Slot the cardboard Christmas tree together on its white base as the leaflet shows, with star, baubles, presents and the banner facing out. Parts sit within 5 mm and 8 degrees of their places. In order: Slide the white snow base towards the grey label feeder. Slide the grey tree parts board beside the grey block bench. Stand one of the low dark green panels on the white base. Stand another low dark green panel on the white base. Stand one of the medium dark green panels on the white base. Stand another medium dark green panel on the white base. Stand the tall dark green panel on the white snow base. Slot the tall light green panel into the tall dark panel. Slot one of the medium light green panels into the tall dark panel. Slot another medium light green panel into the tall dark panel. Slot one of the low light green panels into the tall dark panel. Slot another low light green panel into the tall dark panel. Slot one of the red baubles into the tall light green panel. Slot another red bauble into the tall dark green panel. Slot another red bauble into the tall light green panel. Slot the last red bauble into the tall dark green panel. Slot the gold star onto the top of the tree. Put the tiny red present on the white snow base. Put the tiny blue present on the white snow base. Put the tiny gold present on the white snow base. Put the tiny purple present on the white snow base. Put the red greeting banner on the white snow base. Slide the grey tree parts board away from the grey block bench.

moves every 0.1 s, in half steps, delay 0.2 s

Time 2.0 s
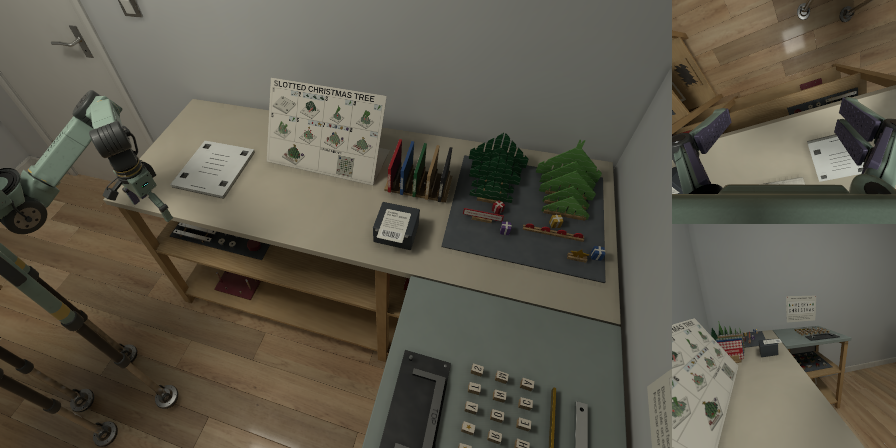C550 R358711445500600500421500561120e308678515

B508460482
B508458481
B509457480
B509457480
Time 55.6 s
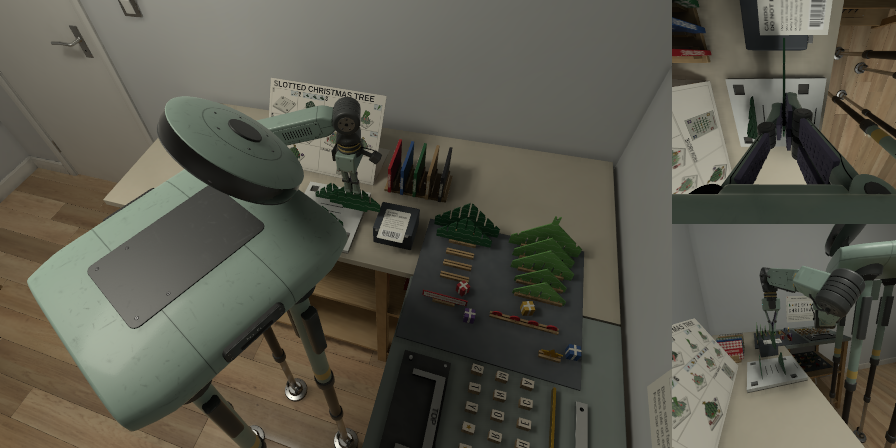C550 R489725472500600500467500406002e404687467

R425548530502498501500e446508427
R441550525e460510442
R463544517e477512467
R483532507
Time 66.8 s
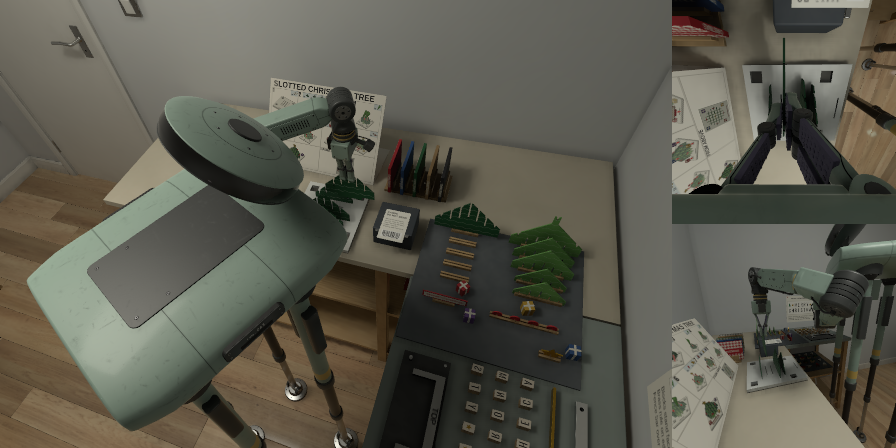C550 R486727486500600500467500405002e401689464

R463544517
R485532508
R495518503
hold
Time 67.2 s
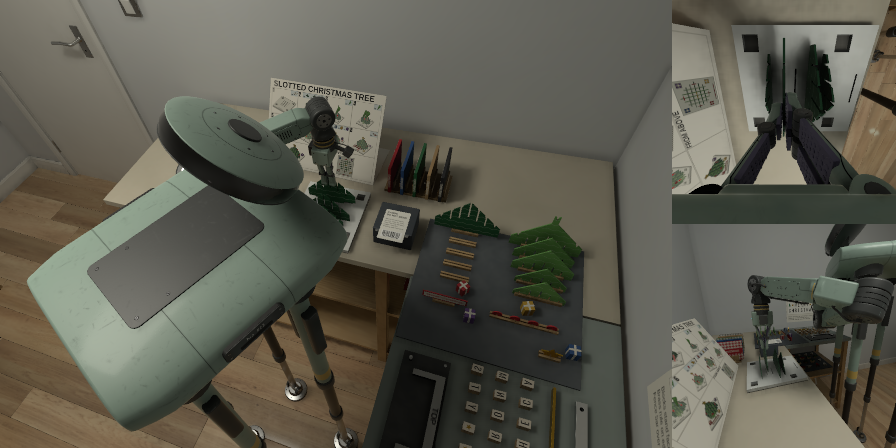C550 R473738492500600500468500405002e392693455

hold
hold
R502502501498500499500
R502504501495498503500
R503506503494498504500
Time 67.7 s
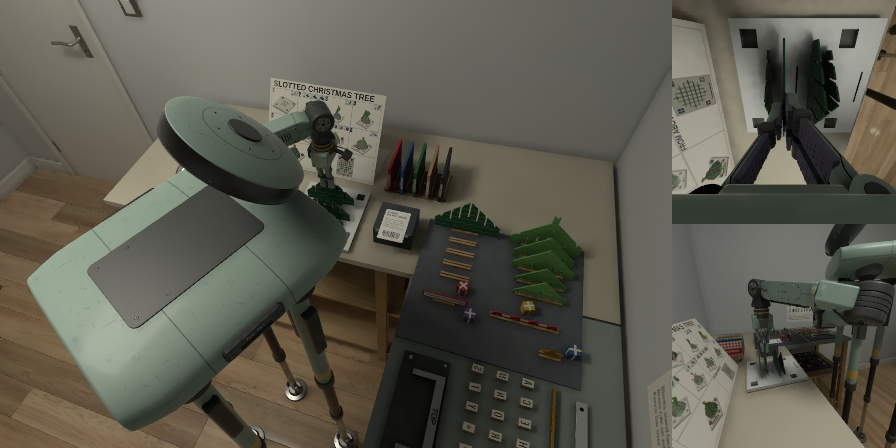C550 R472740493500600500468500405002e391694455

R503508505494500504500
R503508505
R502508501497500501500
R500506500
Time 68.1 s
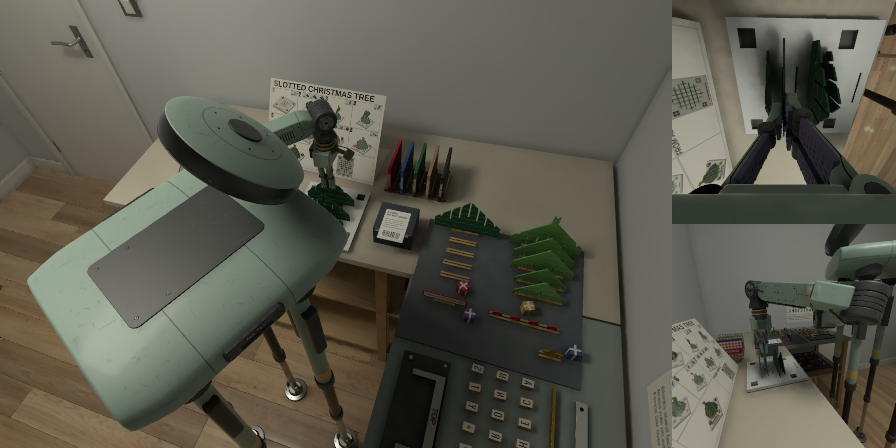C550 R472741493497600496468496405002e393694458

R500504500
hold
R501502503
R503502505
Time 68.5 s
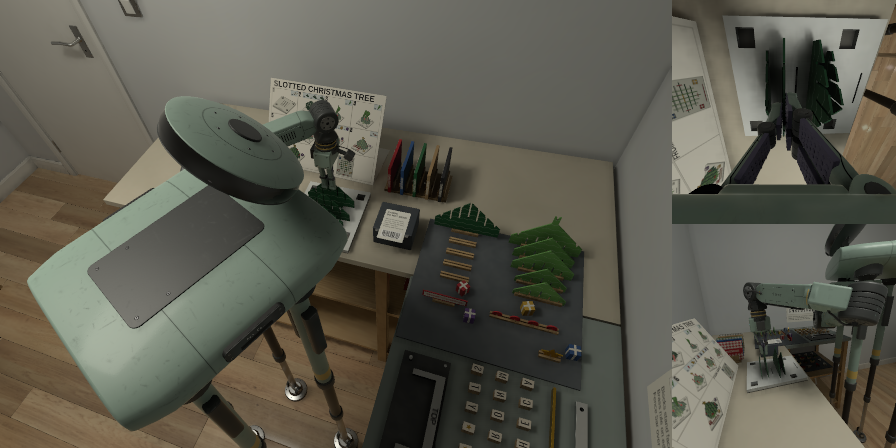C550 R473742493497600495468494405002e394694458

R503502505
R503502505
R502502507
R501504504503500499500
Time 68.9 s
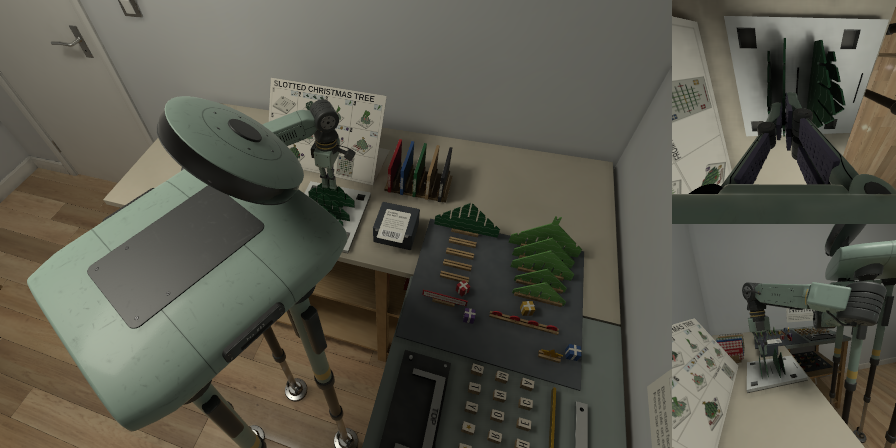C550 R473742494497600495468494405002e394694459

R499504497505500497500
R496506492508500496500
R494506492508500496500
R496506492505500497500
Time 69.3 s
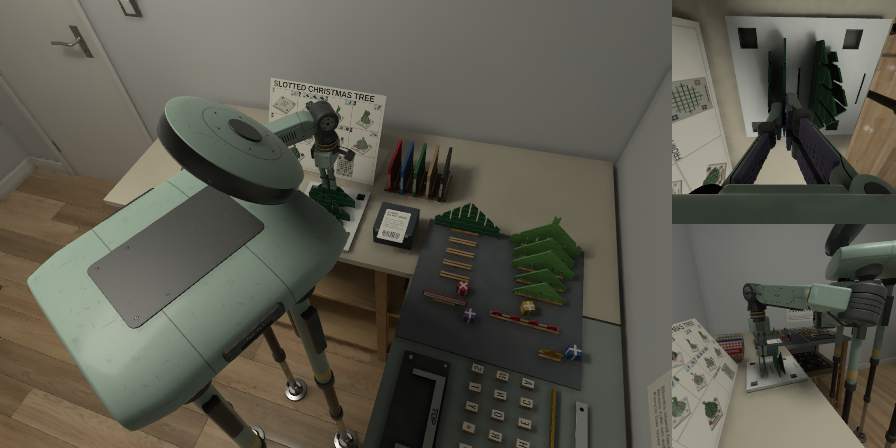C550 R473743494498600497468496405002e394695459

R497506495503500499500
R499506497
R499506497
R501504498500500500510
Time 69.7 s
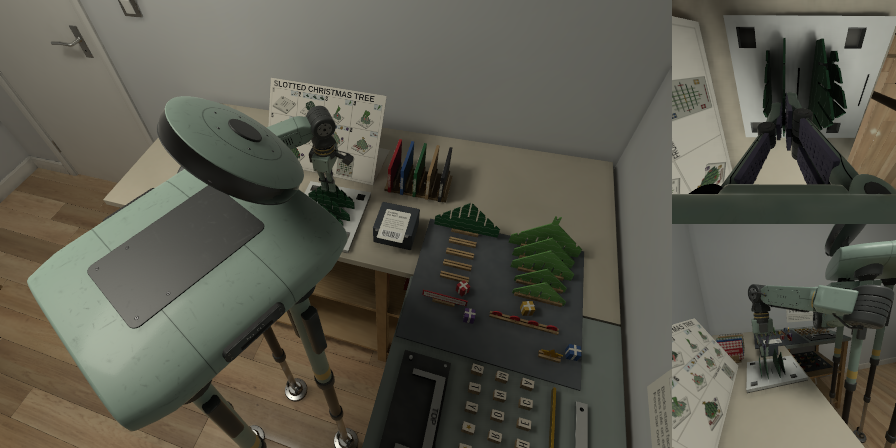C550 R472745493500600500468500405002e391696456

R500502500500500500503
hold
hold
hold
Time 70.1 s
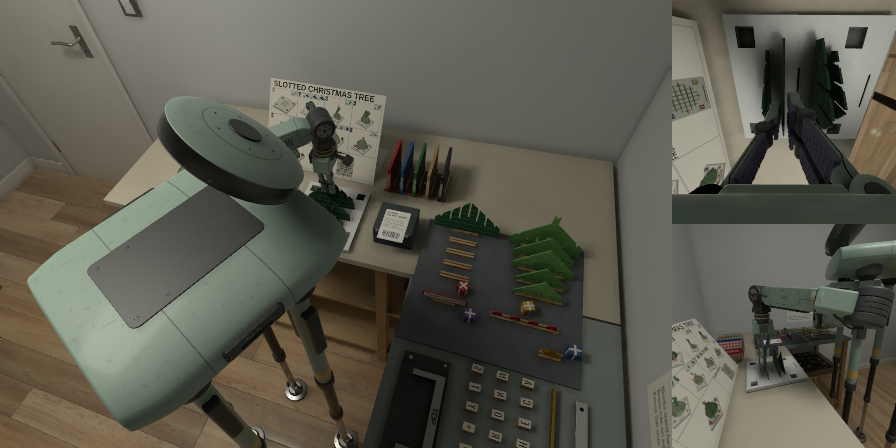C550 R472745493500600500468500405008e391697456

hold
hold
hold
R500484500
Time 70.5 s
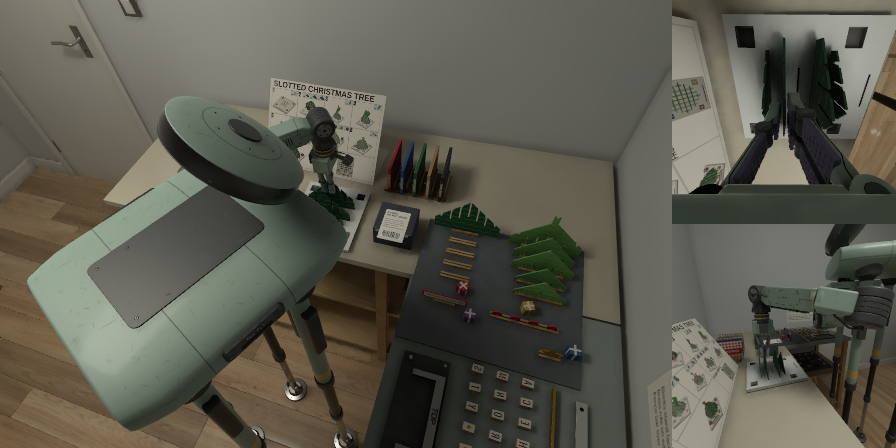C550 R472745493500600500468500405008e391697456

R500466500
R503450499
R508444496500500500506
R526446492
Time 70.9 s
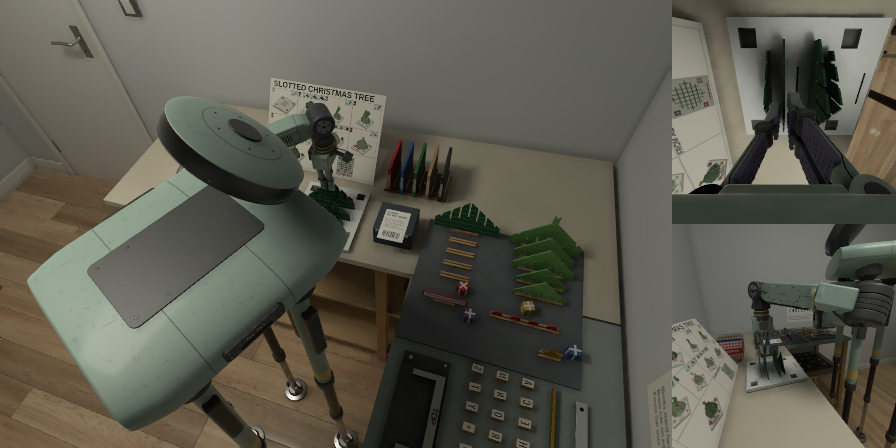C550 R472741493500600500468500405008e391695456

R547452484
R573460478
R590468471
R597478469
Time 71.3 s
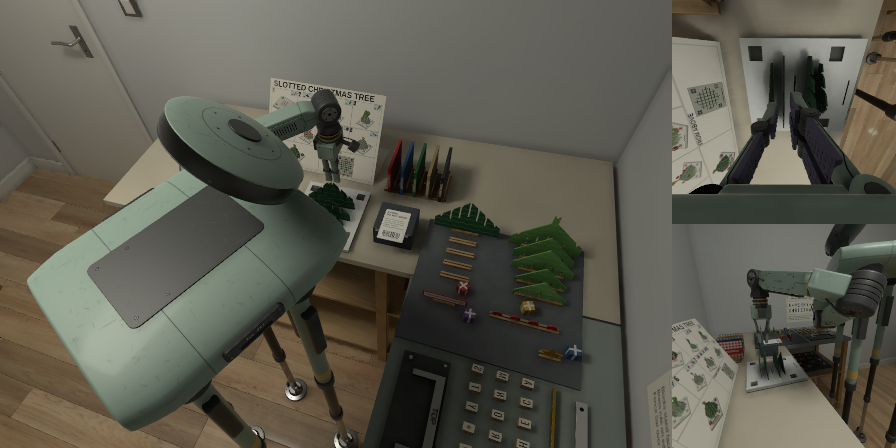C550 R479730490500600500468500405014e395688458

R599484468500502500500
R601488468e583490560
R601490468e586498558
R602494467499500497500
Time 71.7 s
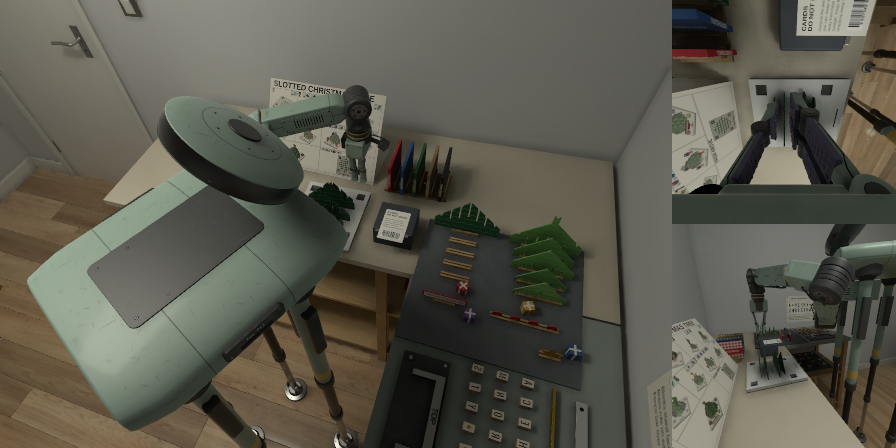C550 R500725484499600500467500406014e410679468

R602496467e595492542
R600498466e599506544
R602498467e602500534
R601500468e600494523
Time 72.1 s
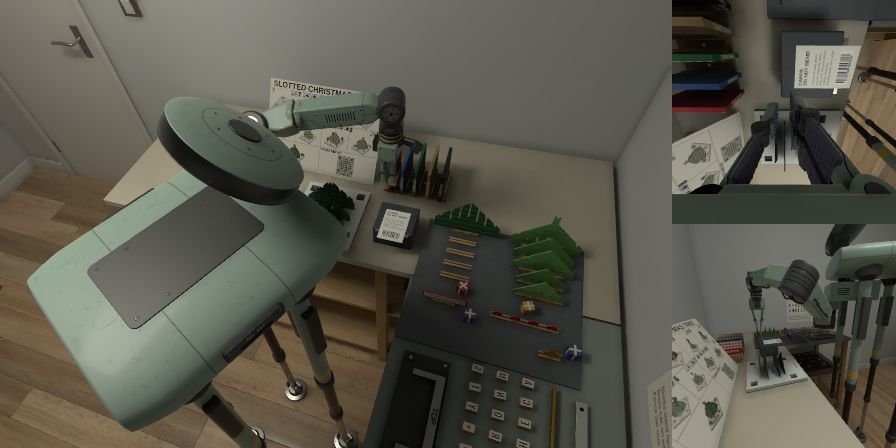C550 R522723477499600500467500406014e430677479

R599502468e606514525
R599504468501502498500e608518519
R601506470
R601504468
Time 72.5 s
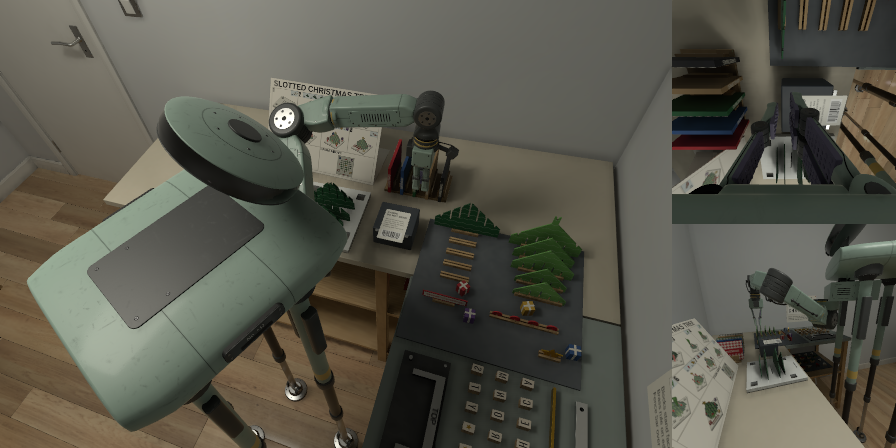C550 R543724469499600500467499406014e454678485

R599504468
R590508471
R575508477
R556508483
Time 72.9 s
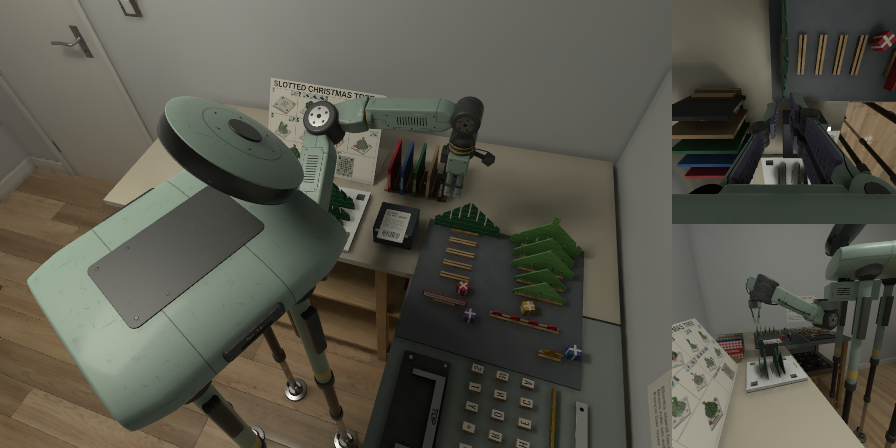C550 R567725462499600500466499406014e481679484

R537506491
R518504497
hold
R500500500
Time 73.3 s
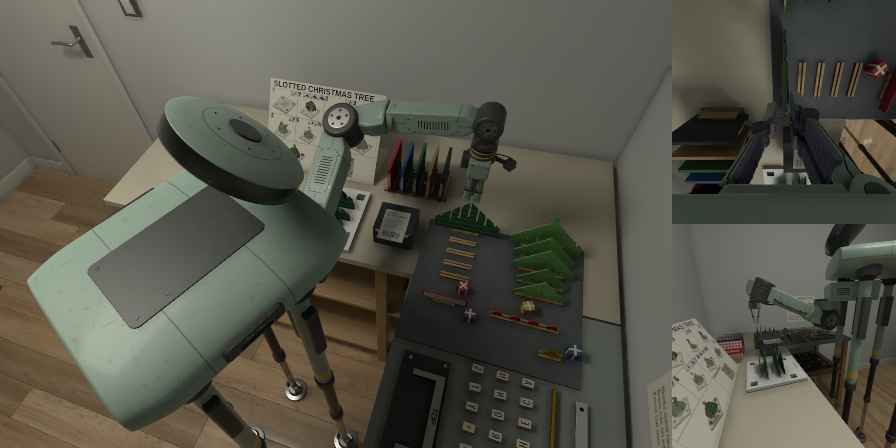C550 R575726459499600500467500406014e489679482

hold
R500502500
R497508497
R496518492
R497532495
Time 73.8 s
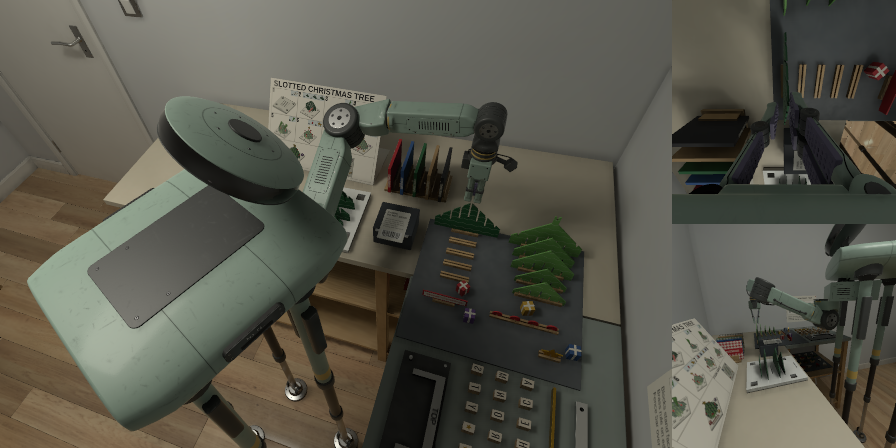C550 R575727459500600500467500406014e489679482

R500542500
R501544503
R503536505
R503526505
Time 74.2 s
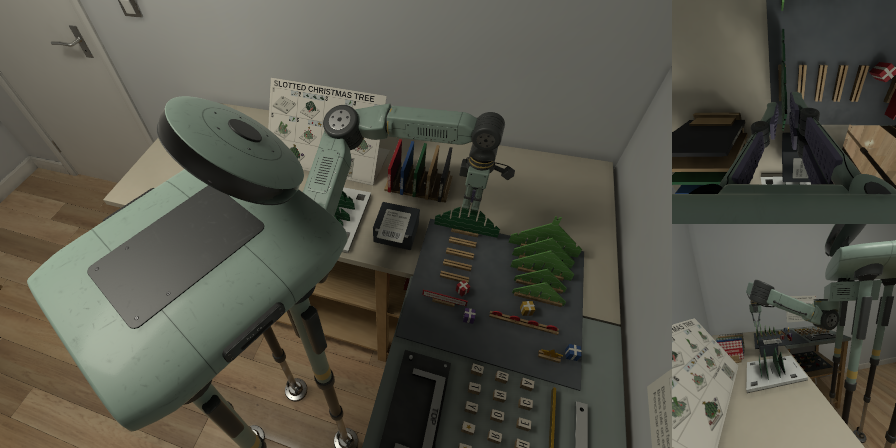C550 R575734458500600500466500406014e489682483

R501516504
hold
hold
R500500500500500500486
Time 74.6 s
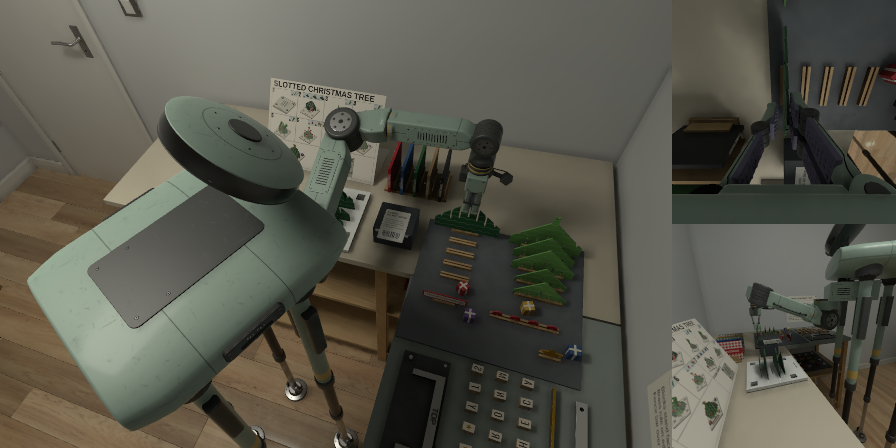C550 R575739459500600500466500406014e489684484

hold
hold
hold
hold
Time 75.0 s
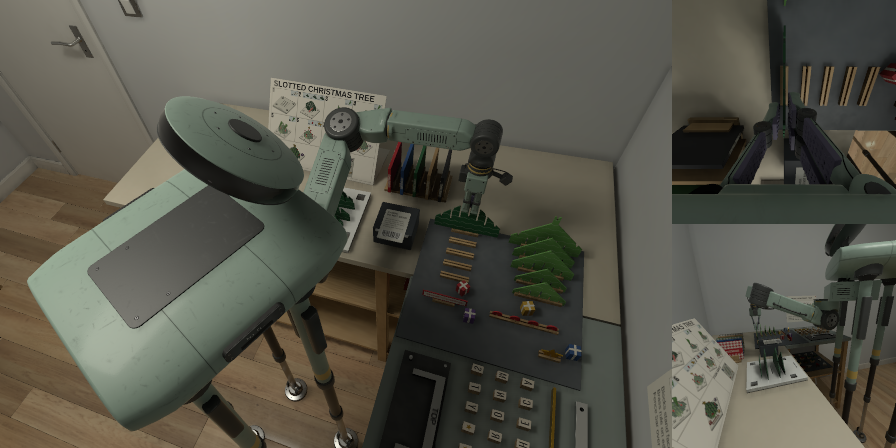C550 R575739459500600500466500406003e489684484

hold
hold
hold
R500482500
R500462500
